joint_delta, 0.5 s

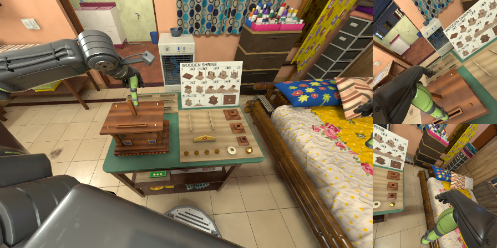R joints 102 73 -66 123 -102 101 -119, 409 -320 1182, 0 0 -100, 96 -26 0, 96, tips 15 -12 123, 21 106 124, 4 106 125, -13 107 122, -28 104 102. L joints 124 74 -109 126 69 -85 74, 434 331 1104, 1 0 -100, -92 -39 -1, 96, tips 15 12 123, 24 -104 125, 7 -106 125, -10 -40 66, -21 -39 60. Torso joints 452. Base. Head 18 50. Camera 95 24 1417, 61 20 -77, 31 -95 0

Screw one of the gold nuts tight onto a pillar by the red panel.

R500500500500500500500500 L414399474571417509699465t500479501i500521500m500523500r500500500l500500500 B500500500
